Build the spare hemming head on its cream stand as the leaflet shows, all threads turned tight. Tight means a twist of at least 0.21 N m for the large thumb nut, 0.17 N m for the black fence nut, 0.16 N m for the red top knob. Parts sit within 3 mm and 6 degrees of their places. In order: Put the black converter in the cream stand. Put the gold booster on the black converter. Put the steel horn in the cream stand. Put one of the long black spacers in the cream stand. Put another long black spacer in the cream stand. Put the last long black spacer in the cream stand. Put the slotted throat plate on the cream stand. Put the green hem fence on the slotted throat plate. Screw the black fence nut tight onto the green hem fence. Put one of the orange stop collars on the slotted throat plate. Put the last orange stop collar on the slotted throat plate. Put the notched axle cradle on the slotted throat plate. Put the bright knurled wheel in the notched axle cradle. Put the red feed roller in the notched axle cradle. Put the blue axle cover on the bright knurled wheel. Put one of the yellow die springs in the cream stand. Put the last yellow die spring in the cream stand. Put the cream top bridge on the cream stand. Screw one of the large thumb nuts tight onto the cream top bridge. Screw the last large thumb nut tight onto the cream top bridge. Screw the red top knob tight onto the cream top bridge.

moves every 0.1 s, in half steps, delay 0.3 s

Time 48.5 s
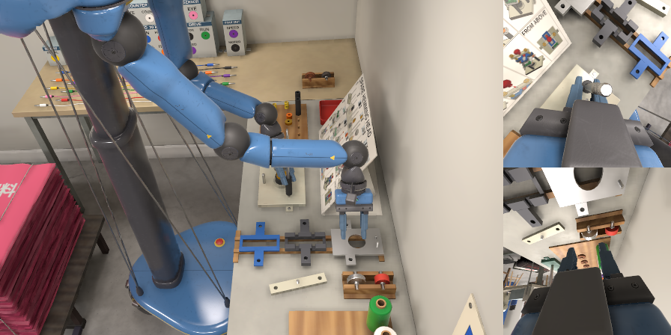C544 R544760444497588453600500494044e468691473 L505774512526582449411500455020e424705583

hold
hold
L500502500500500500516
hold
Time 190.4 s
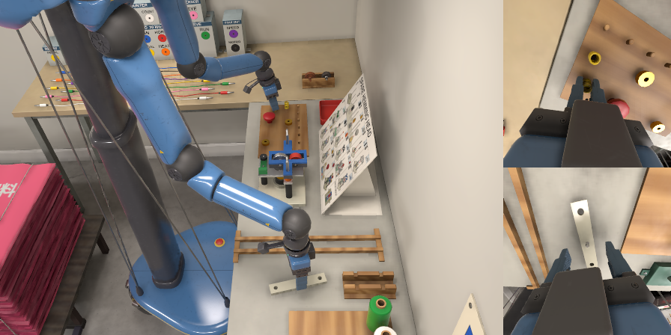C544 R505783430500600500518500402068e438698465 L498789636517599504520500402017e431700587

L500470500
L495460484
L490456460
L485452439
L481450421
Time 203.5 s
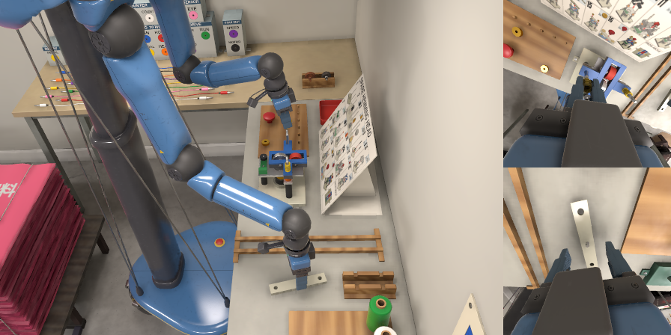C544 R505783430500600500518500402068e438698465 L506740546517599504520500402017e428701580

L500522500
L500522500
L500526500
L500536500
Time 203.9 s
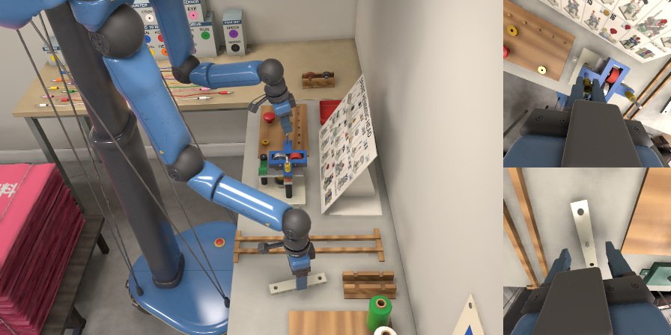C544 R505783430500600500518500402068e438698465 L506745546517599504520500402017e427701581

L498544500
L498538500
L500524500
L500512500
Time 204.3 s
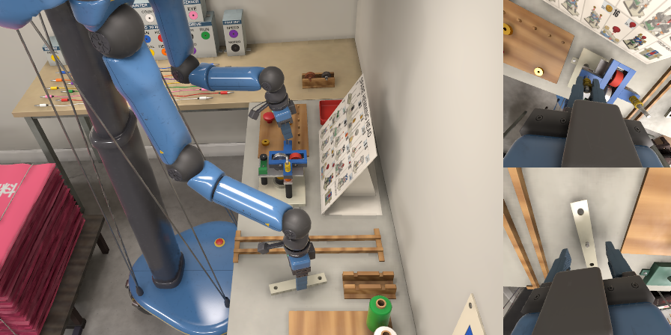C544 R505783430500600500518500402068e438698465 L506752546517599504520500402017e426701581

hold
hold
L500500500500500500526
hold
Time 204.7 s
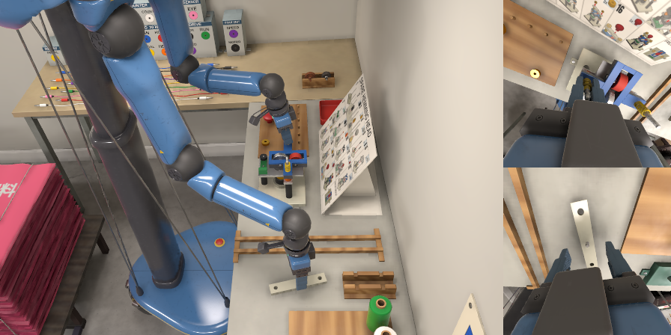C544 R505783430500600500518500402068e438698465 L506756546517598504520500402017e426701581

hold
hold
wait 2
L498488500
L494466498
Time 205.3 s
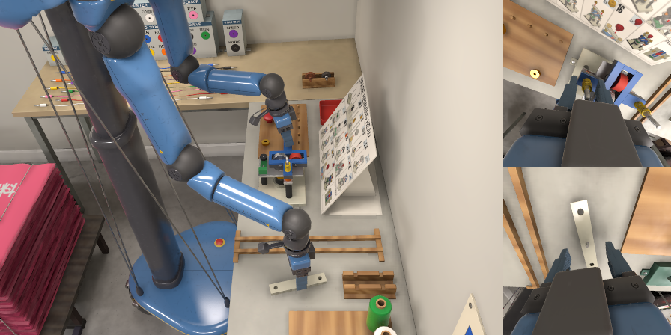C544 R505783430500600500518500402068e438698465 L506757546517598504520500402043e426701582

L492446500500492502500
L494434504500482502500
L491436514498468504500
L483450531498454506500
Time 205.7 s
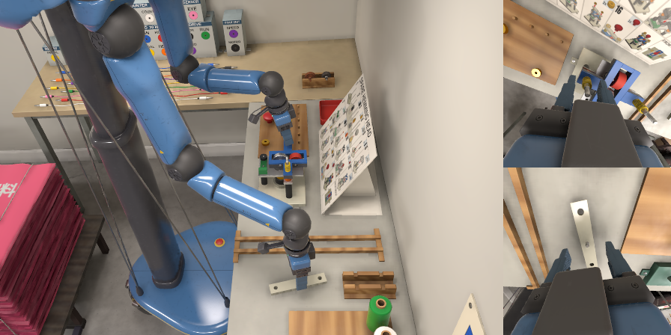C544 R505783430500600500518500402068e438698465 L506753545517598503520500402043e426701582

L476476547498442506500
L471504561496434506500
L465526568496432506500
L465544570496432504500
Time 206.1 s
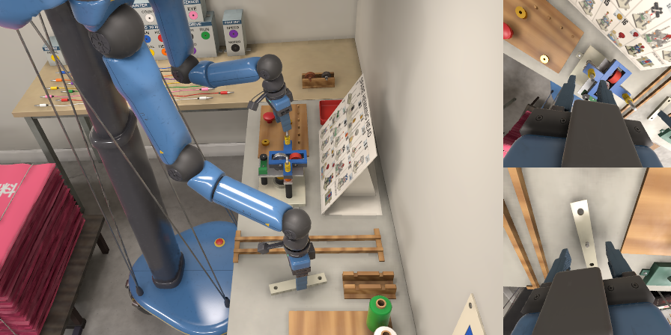C544 R505783430500600500518500402068e438698465 L503740549513599506542500409043e426701581

L465558568494432504500
L467568564494432504500
L469576559494434502500
L470582557494438500500
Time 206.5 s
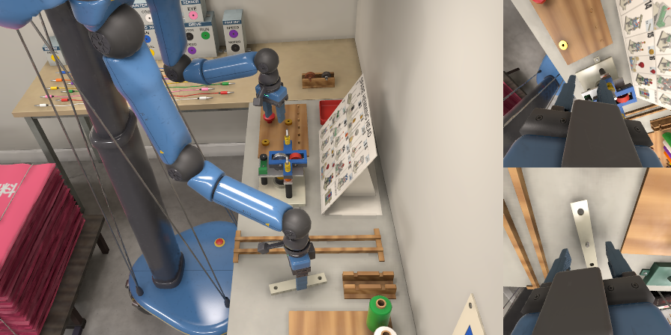C544 R505783430500600500518500402068e438698465 L496745563505600507581500442043e419701584

L474584551496442500500
L478584545496446500500
L485576531496458498500
L493560514498472498500
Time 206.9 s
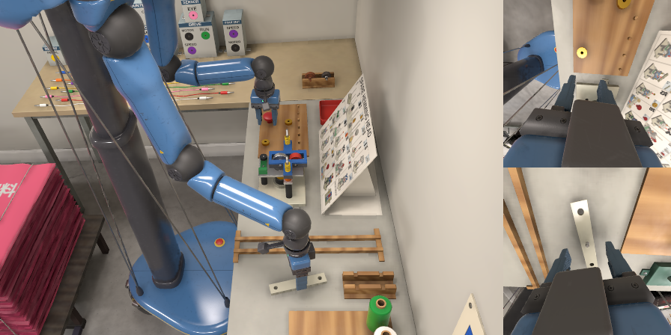C544 R505783430500600500518500402068e438698465 L489762577500600503599500489043e410699584

L498538502500486498500
hold
L500502500500500500500
hold
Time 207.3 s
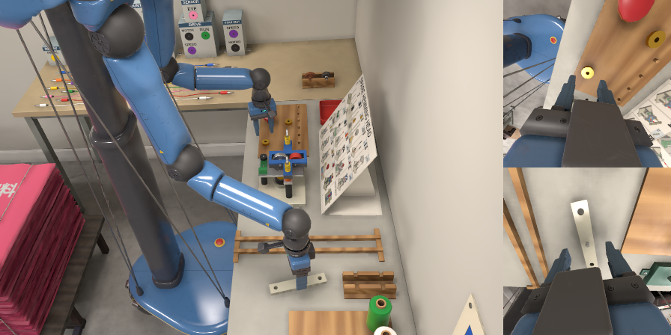C544 R505783430500600500518500402068e438698465 L486778584500600500598500521043e409699582

hold
R500514500500500500476
R500530500
R500536500
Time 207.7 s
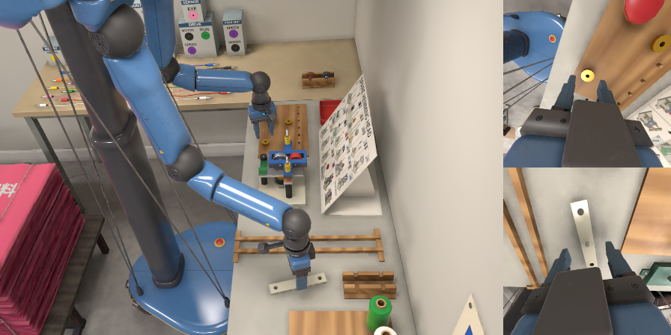C544 R505783430500600500518500402068e438698465 L486780583500600500597500523043e409699582

R498538500
R498532500
R500522500
R500512500
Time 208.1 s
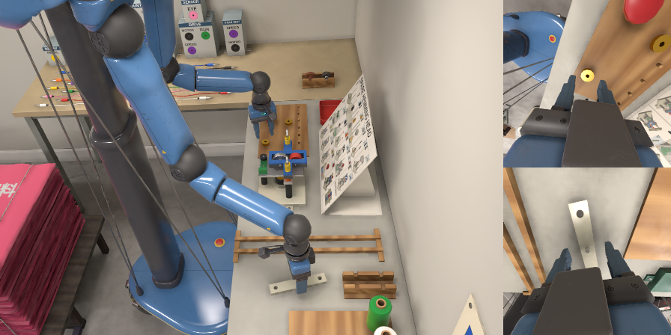C544 R505789430500600500518500402058e440697463 L486780583500600500597500523043e409699582

hold
hold
hold
R500500500500500500474
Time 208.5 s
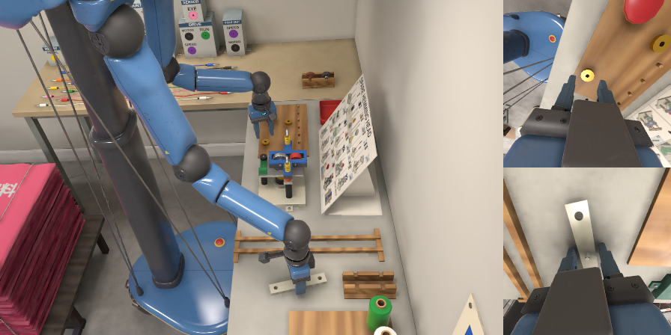C544 R505793430500600500518500402044e442697462 L486780583500600500597500523043e409699582

hold
hold
hold
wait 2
R500490504500498500500
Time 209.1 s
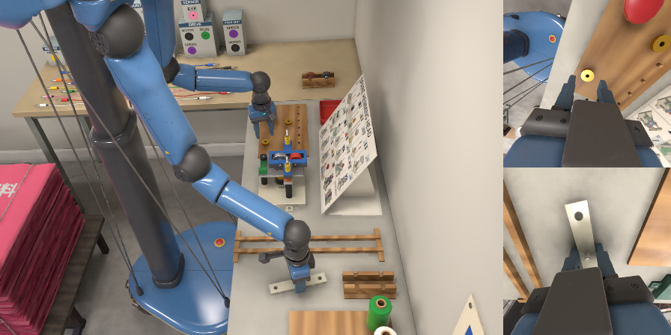C544 R505794430500600500518500402030e442697462 L486780583500600500597500523043e409699582

R500474510500496500500
R501458524500490498500
R500444540500484500500
R498434556500478500500
R499424568500474500500
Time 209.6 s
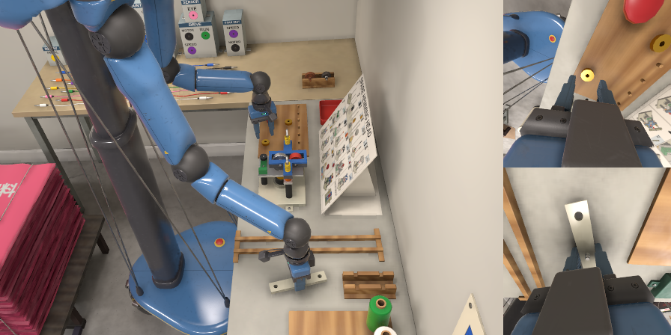C544 R505791431500600500520500402030e441697463 L486780583500600500597500523043e409699582

R499420576500472500500
R501418576500470500500
R501418576500470500500
R501418576502470500500
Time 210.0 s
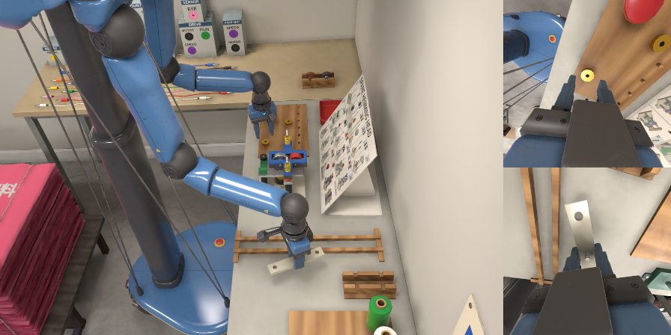C544 R505778443500600500535500406030e432700469 L486780583500600500597500523043e409699582

R499420578502470500500
R502422582500468500500
R502428586500466500500
R502434592502466500500
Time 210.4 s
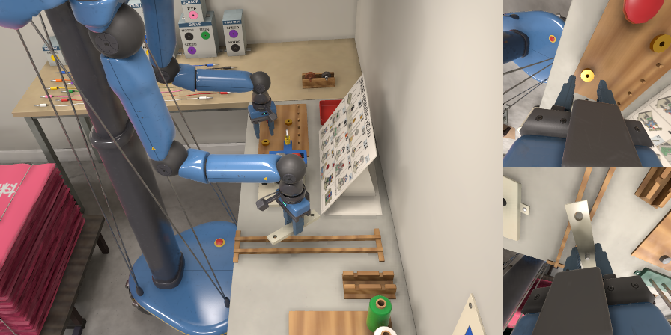C544 R505760459500600500555500416030e426700473 L486780583500600500597500523043e409699582

R500446598502464502500
R502458602500462500500
R503470608500460500500
R501480610502458500500
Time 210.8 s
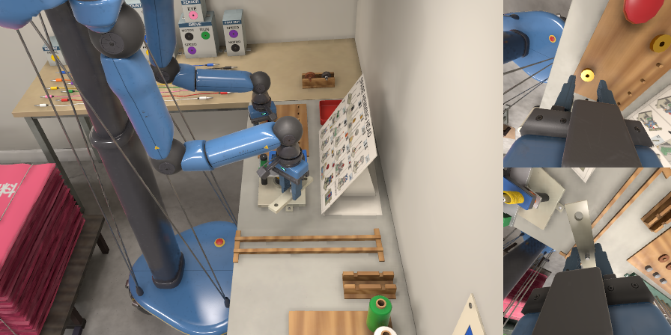C544 R505745478500600500574500433030e426700475 L486780583500600500597500523043e409699582

R501486612502458500500
R501492614500460500500
R503496608500462500500
R502500600502462500500
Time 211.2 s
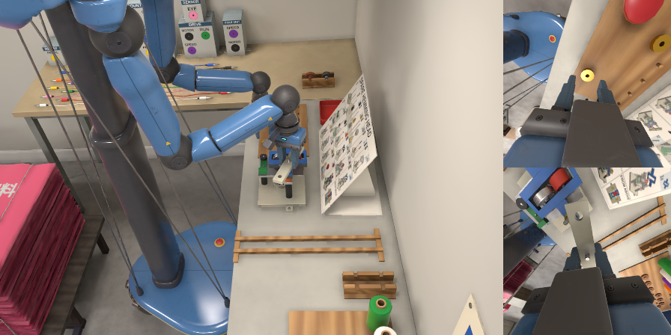C544 R505738501500600499591500458030e431700478 L486780583500600500597500523043e409699582

R501508574502470500500
R502518540502484500500
R501520514502494500500
hold
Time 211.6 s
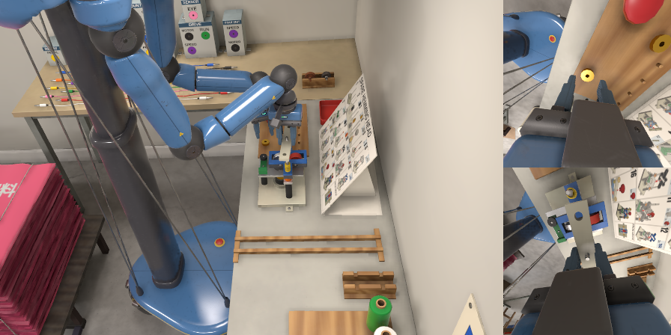C544 R505738524500600499599500486030e437698486 L486780584500600500597500523043e409699582

R500500500
hold
hold
R500504500
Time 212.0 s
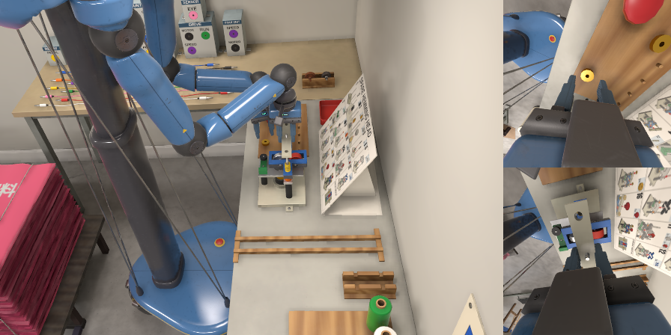C544 R505741529500600500600500494030e438698487 L486780584500600500597500523043e409699582

R500512500
R500516500
R500514500
R498514500
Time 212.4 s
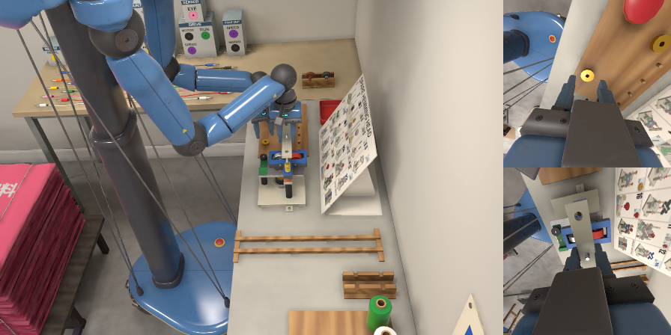C544 R505742529500600500600500494030e438698487 L486780584500600500597500523043e409699582

R498516500
R498516500
R500516500
R500514500
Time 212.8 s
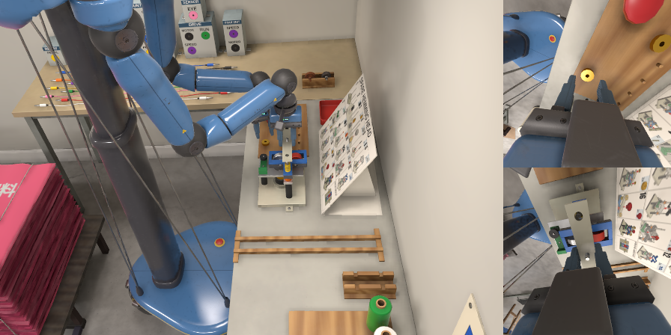C544 R505746529500600500600500494030e438698487 L486780583500600500597500523043e409699582

R500512500
R498506500
hold
hold
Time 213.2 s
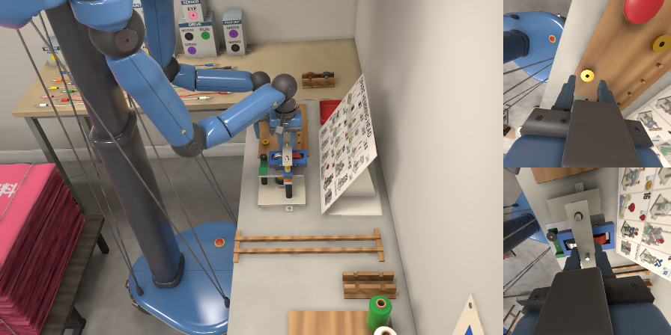C544 R505750529500600500600500494030e438698487 L486780584500600500597500523043e409699582

R500502500500498500530
hold
R500502500500500500500
hold
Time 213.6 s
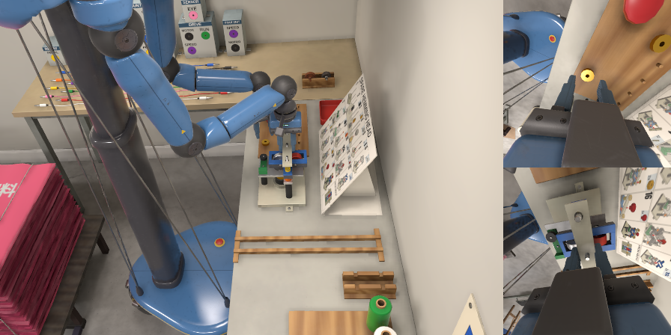C544 R505751529500600500600500494030e437698487 L486780583500600500597500523043e409699582

hold
hold
R500486500
R500462500500502500500
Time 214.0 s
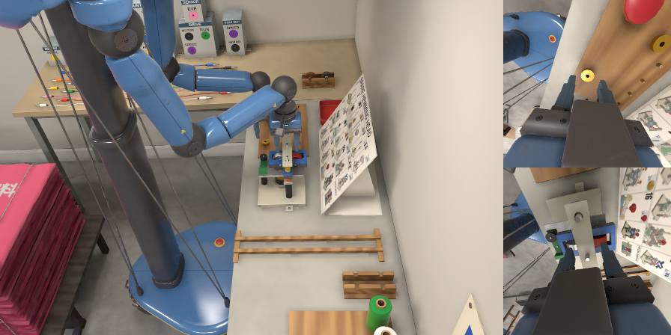C544 R505751530500600500600500494058e438698487 L486780583500600500597500523043e409699582

R496448490504510500500
R489450470506520500500
R480462445508530500500
R470480419512538497500
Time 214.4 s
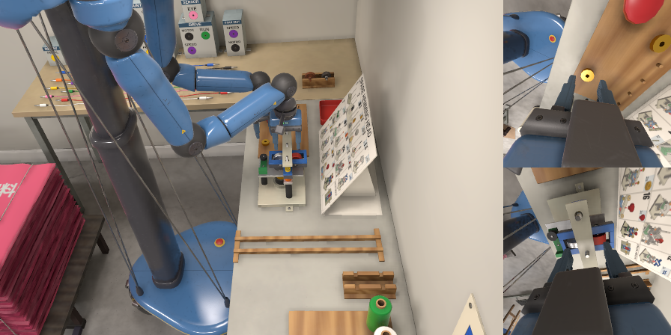C544 R505748530500600500600500494060e438698487 L486780583500600500597500523043e409699582

R464500405514544495500
R464516401512546495500
R466532405512544493500
R468546411510542494500
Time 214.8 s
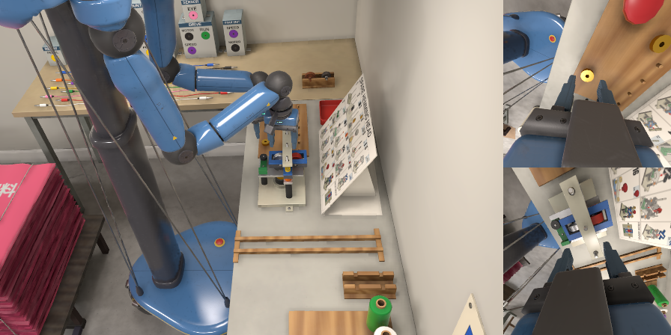C544 R501739518502600507596500473060e430700480 L486780584500600500597500523043e409699582

R470554415508540494500
R472560417508538492500
R477556429508532492500
R482544447504524494500
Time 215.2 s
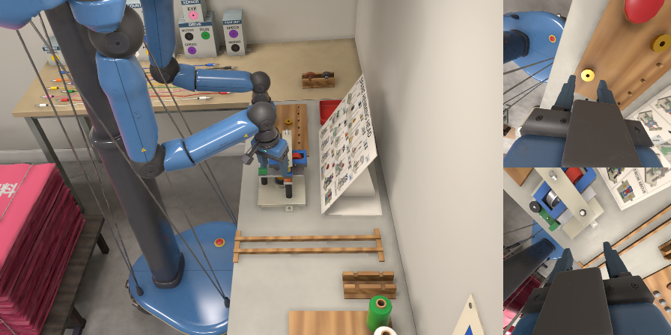C544 R493746497510598515582500442060e410700473 L486780583500600500597500523043e409699582

R489528466502516496500
R495512484
hold
hold
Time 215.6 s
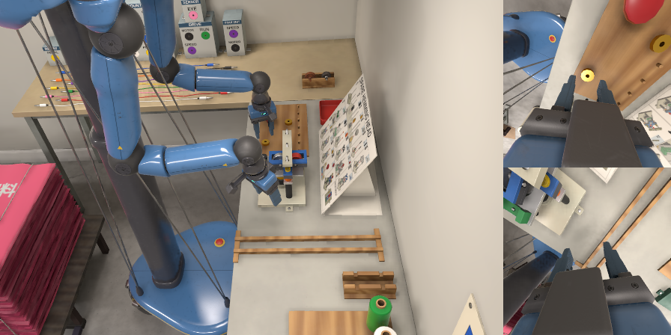C544 R488757482519597517565500424060e397698475 L486780583500600500597500523043e409699582

hold
L500514500
L502530500
L502536500
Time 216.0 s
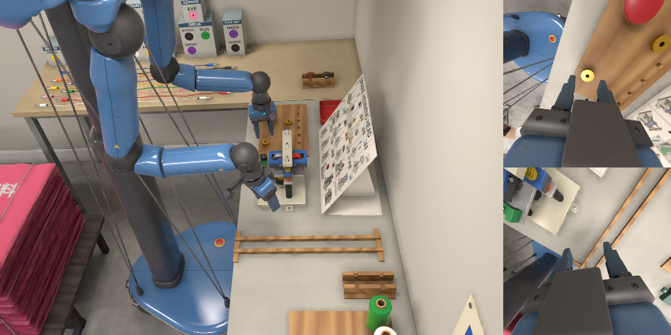C544 R488759480520597517563500422060e396698476 L486780584500600500597500523043e409699582

L502536502
L500532502
L498526500
R500500500
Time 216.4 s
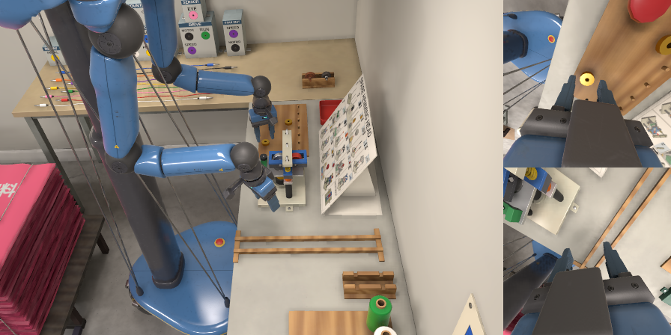C544 R487759480520597516563500422060e396698476 L486785583500600500597500523043e411700582

L500502500
hold
hold
L500500500500500500474
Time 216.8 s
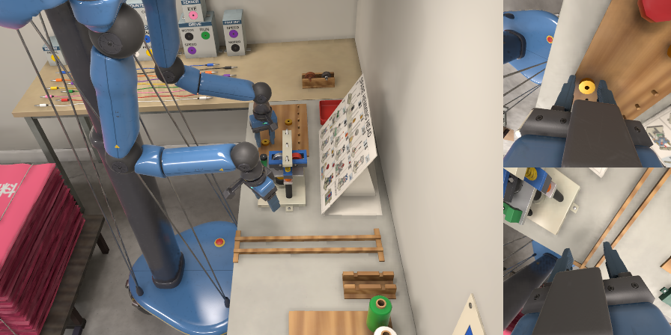C544 R488759480520597516563500422060e396698476 L486791584500600500597500523043e413700582

hold
hold
hold
hold
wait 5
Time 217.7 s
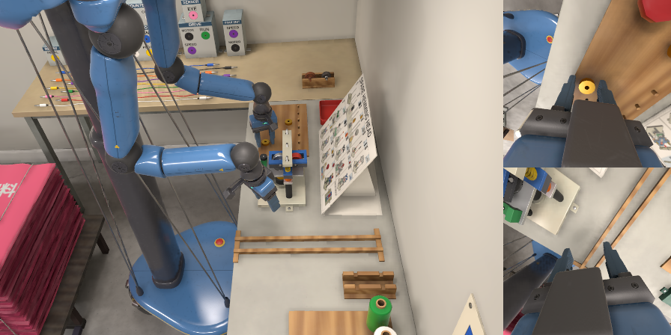C544 R488759480520597516563500422060e396698476 L486791584500600500597500523041e413700582

L500490500
L500474500
L498458490
L493446472500498500500
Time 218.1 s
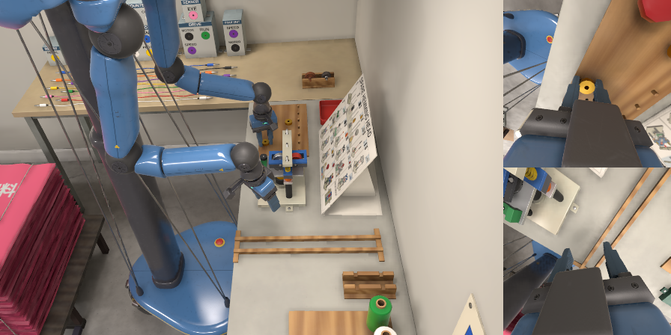C544 R488759480520597516563500422060e396698476 L486791584500600500597500523029e413700582

L486438455500496500500
L483430441500494500500
L481426433500494500500
L481426431498494502500
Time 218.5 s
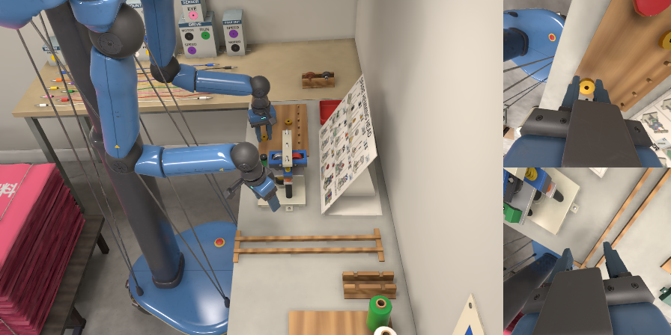C544 R488759480520597516563500422060e396698476 L485781580500600500597500524029e409699582

L485428429498492502500
L491430426498492500500
L503434422500492500500
L514440417500492502500
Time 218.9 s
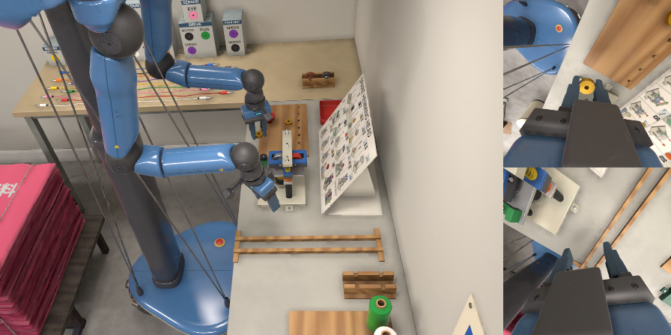C544 R488759480520597516563500422060e396698476 L481765565500600500596500529029e405698588

L526448415498492502500
L538456414498492500500
L548464414500492500500
L554470416500492500500
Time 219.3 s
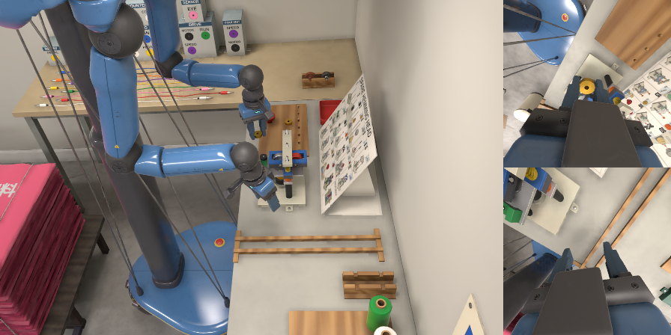C544 R488759480520597516563500422060e396698476 L482751548500600501594500534029e412700589

L559474419498492500500
L559476423498492500500
L549482436500492500500
L532492455
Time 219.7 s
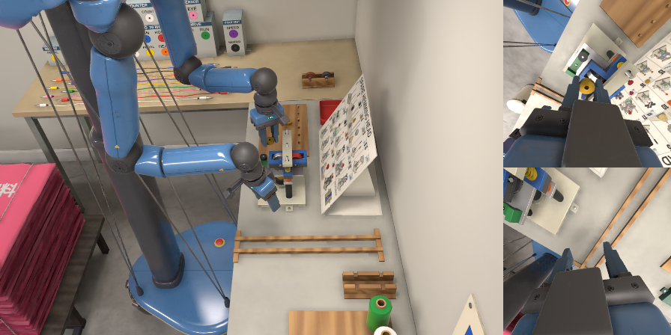C544 R488759480520597516563500422060e396698476 L494743527500600500591500541029e433700576

L517498475
L506498492498498498500
hold
L498500502500500500500
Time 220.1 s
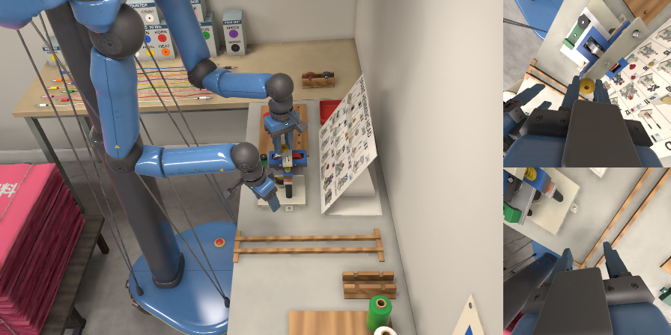C544 R488759480520597516563500422060e396698476 L502741517499600501590500544029e442698568

hold
hold
L506500492
L507502484
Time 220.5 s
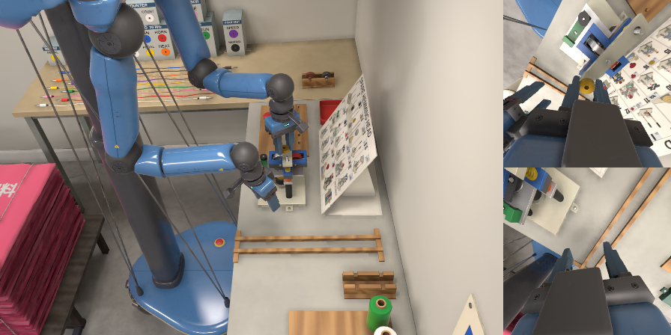C544 R488759480520597516563500422060e396698476 L502741517500600500589500545029e442698567

L507504486
L506504490
L502506494
L500506498
